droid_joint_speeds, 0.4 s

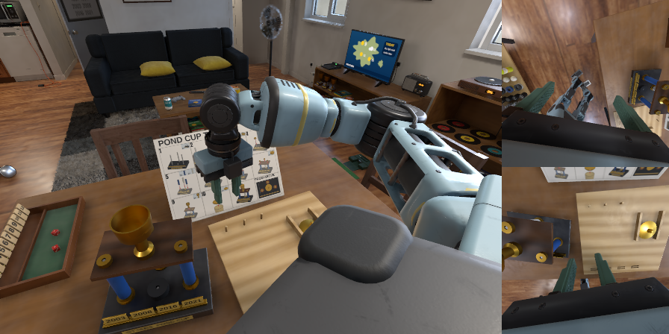R joints 98 60 -76 109 89 -97 60, 449 -320 1031, 0 0 -100, -21 -98 0, 35. L joints 140 62 -87 130 -57 104 -68, 298 261 1200, 0 1 -100, 64 -77 -1, 110. Torso joints 479. Base. Head -46 37. Camera 123 -62 1415, 56 -57 -60, -72 -70 0

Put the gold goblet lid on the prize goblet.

[-0.40, 0.58, -0.07, 0.04, -0.18, 0.44, -0.43, 0.68, 0.00, 0.00, 0.00, 0.00, 0.00, 0.00, 0.00, 0.00, 0.000, 0.000, 0.000, 0.000, 0.00, 0.00]
